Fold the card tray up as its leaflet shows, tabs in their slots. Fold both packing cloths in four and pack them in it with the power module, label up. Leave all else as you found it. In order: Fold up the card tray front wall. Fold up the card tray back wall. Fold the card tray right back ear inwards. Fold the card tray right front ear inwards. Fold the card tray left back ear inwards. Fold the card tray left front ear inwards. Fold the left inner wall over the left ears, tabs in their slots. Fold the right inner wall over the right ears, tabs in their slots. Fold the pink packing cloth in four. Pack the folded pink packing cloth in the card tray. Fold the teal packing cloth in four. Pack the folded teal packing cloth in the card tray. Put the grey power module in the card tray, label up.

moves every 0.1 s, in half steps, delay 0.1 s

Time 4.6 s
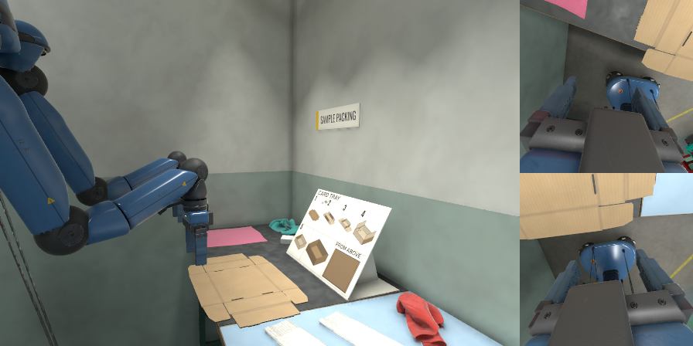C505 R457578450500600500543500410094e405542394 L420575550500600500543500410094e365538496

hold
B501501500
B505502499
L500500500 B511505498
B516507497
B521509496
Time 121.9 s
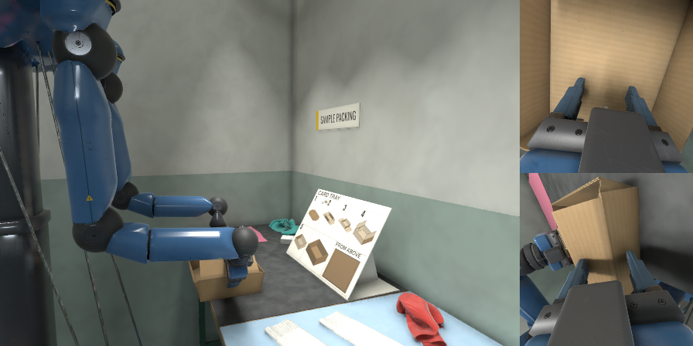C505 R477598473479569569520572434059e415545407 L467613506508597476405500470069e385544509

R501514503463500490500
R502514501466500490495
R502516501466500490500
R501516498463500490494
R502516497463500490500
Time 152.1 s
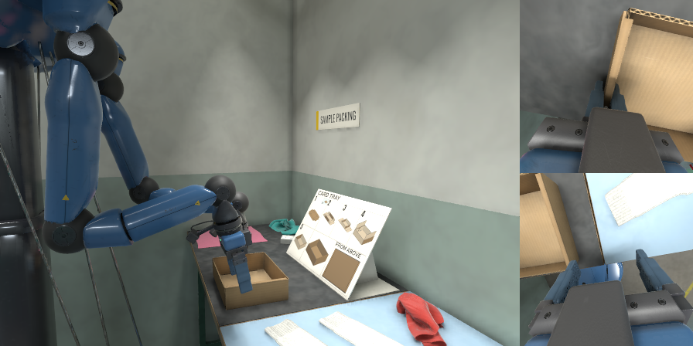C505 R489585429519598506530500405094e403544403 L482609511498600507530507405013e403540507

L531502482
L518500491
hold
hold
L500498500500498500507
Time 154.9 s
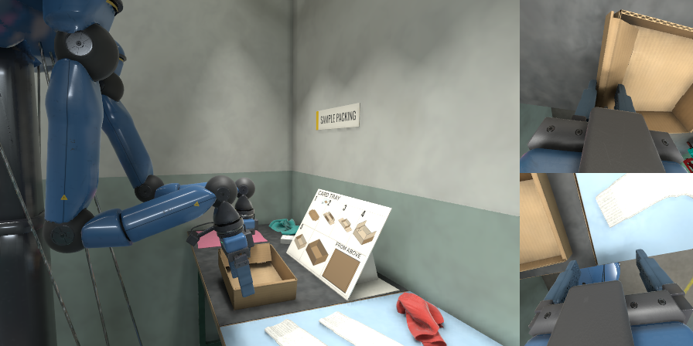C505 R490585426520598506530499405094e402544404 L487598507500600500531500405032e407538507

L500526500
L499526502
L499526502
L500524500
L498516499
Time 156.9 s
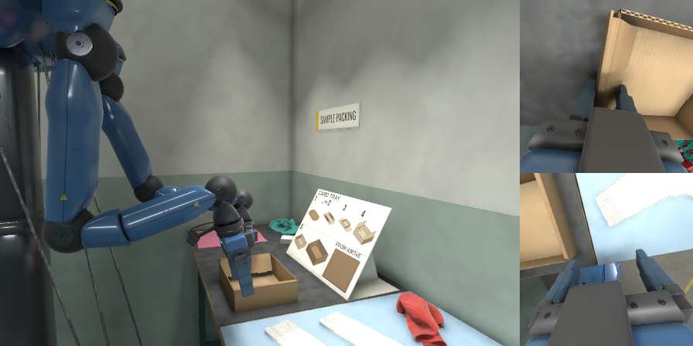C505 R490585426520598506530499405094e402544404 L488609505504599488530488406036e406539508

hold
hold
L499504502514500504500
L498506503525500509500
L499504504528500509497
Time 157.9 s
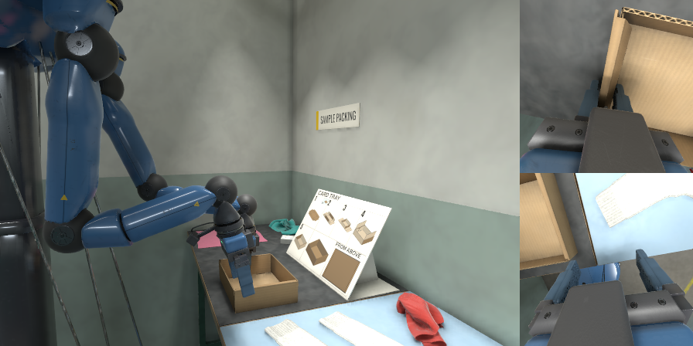C505 R490585426520598506530499405094e402544404 L487610508497599510530510405023e410537505

L498500506500500500490
L497500505500500500491
L497500505500500500493
L499500504502500501493
L498500503502500501493
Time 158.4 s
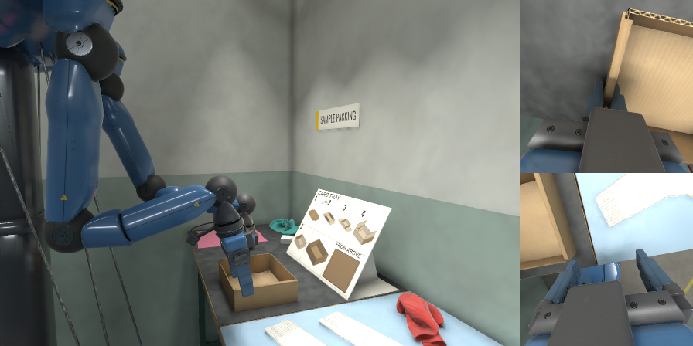C505 R490585426520598506530499405094e402544404 L487610509498600507530508405014e409538506

hold
L499502502
hold
hold
L498504503512500503500
L498506506520500506500
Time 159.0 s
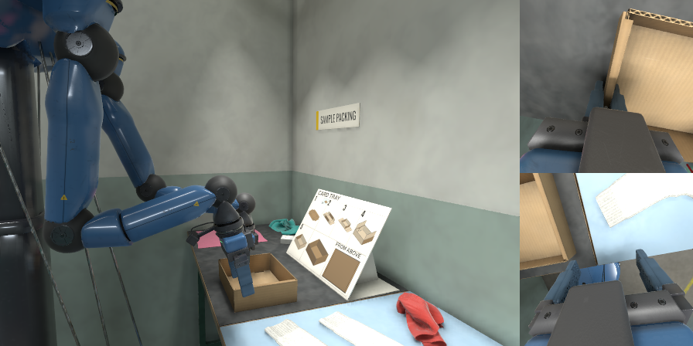C505 R490585426520598506530499405094e402544404 L487610509498600506530507405013e409538506

L498508506523500508500
L497508508528500509500
L496510507529500510492
L496510507528500509492
L496510507522500507491
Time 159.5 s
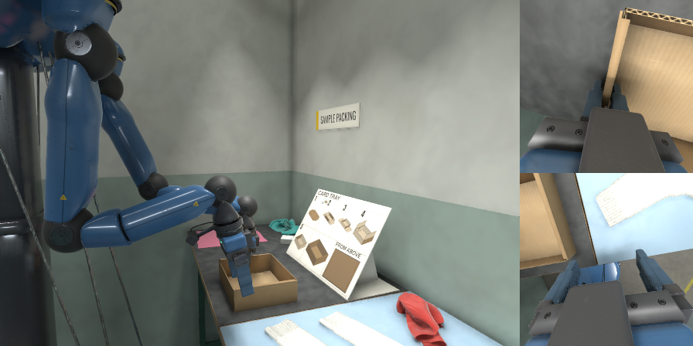C505 R490585426520598506530499405094e402544404 L487610510494598518530519406019e412536504

L497510505517500507490
L497510505514498504490
L495510504514498504490
hold
hold
L496510507519500508500
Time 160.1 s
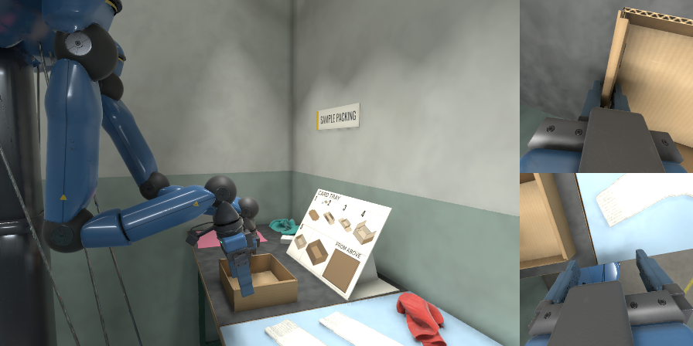C505 R490585426520598506530499405094e402544404 L487610510493597523529524407021e413536503

L496510507525500509500
L496510507523500508500
L494510506517498507490
L495510504516498506490
L495510504516500506490
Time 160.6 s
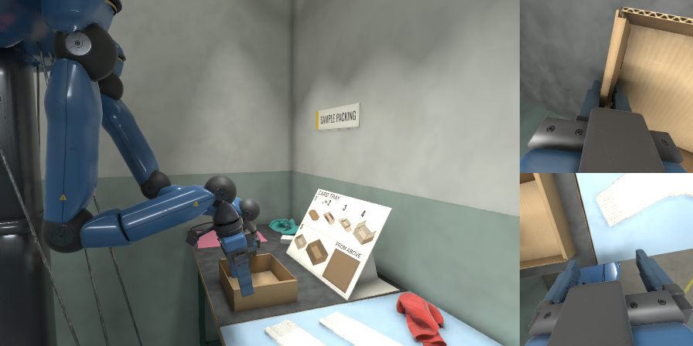C505 R490585426520598506530499405094e402544404 L486610510491596528529530409024e415535502

hold
hold
hold
hold
L495506504513498506518
L495502504
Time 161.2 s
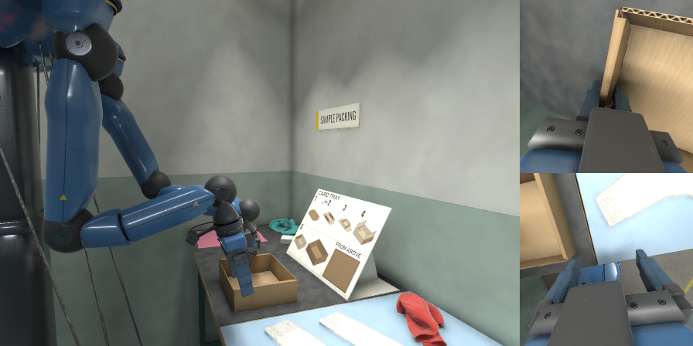C505 R490585426520598506530499405094e402544404 L486611511491595530529531409031e415535502

hold
hold
L499498502503500499500
hold
hold
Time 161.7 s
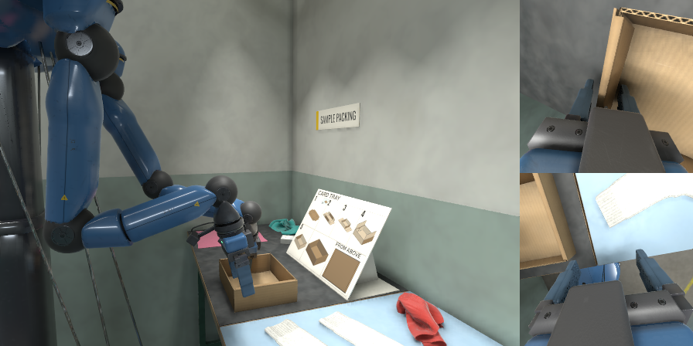C505 R490585426520598506530499405094e402544404 L486610511489593534529536411042e416534501

hold
hold
L501492496492500497500
L501482491484500494500
L501480491480500494500
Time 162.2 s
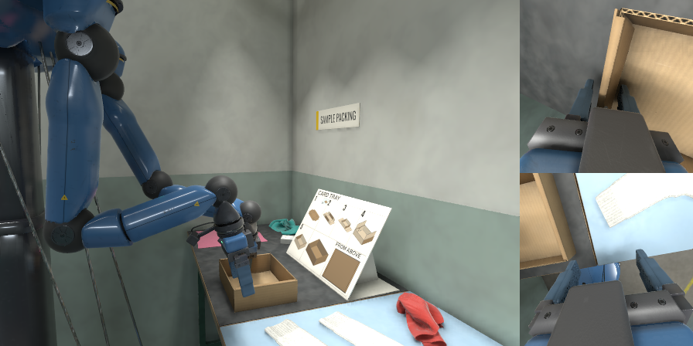C505 R490585426520598506530499405094e402544404 L486609510490595530529532410042e414535502

L503480492480500494500
L503470492478500493500
L502458494474500492500
L501454496474500492500
L502456497477500492460
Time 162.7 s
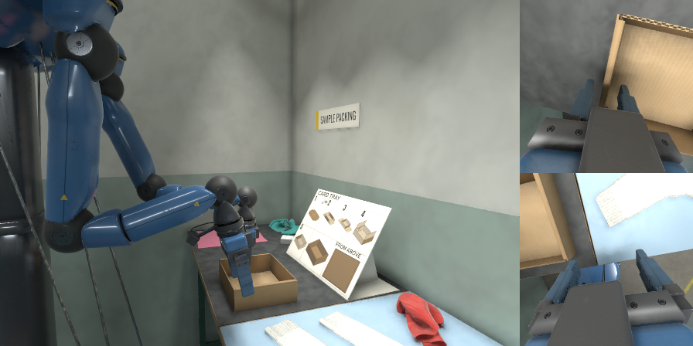C505 R490585426520598506530499405094e402544404 L487600508497600509531509405042e408538506

L499478497486500496460
L501500498496500499460
hold
hold
L500500500500500500468
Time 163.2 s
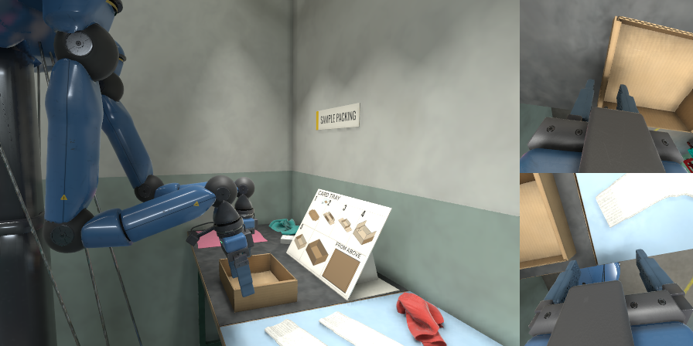C505 R490585426520598506530499405094e402544404 L487597508500600500531500405025e407538507

hold
hold
hold
hold
hold
L500506500
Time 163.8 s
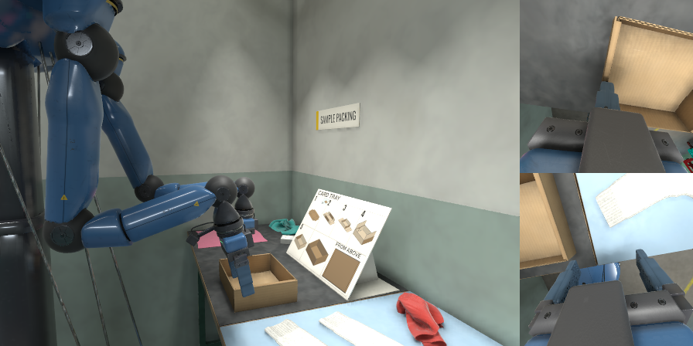C505 R490585426520598506530499405094e402544404 L487597508500600500531500405000e407538507

L500510500
L500510500
L500510500
L498510499
L497514501
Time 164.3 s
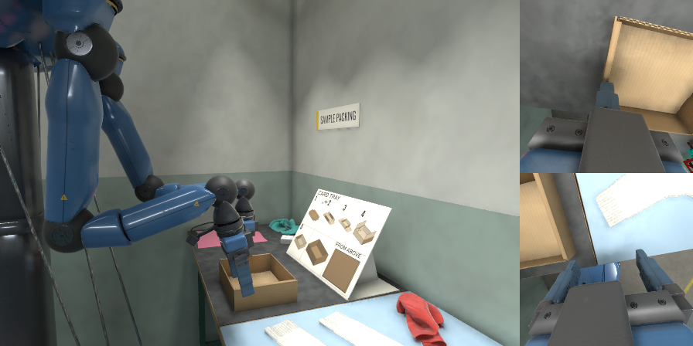C505 R490585426520598506530499405094e402544404 L487598508500600500531500405000e407538507

hold
hold
hold
L497480505500500500520
L487448513500500500535
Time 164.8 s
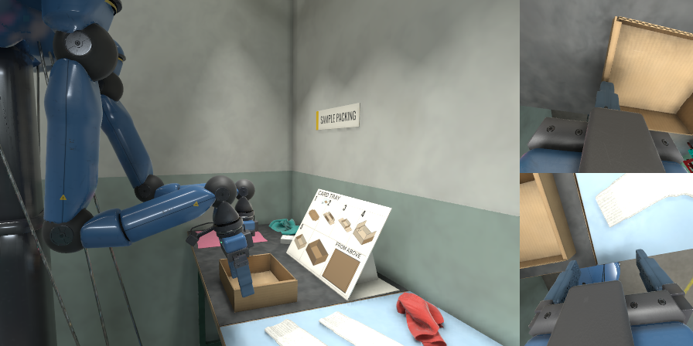C505 R490585426520598506530499405094e402544404 L487598508500600500531500405000e407538507

L460450528501500496500
L425472544503500492540
L407482553504500491540
L404482554503500488540
L407484553505500489527
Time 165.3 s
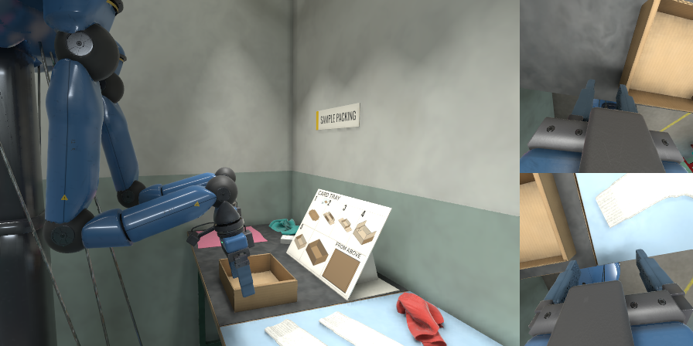C505 R490585426520598506530499405094e402544404 L471588518506600502531500405045e392543509

L410486553504500491527
L411486554504500491500
L410486553504500491515
L410484553504500491500
L415484549506500492500
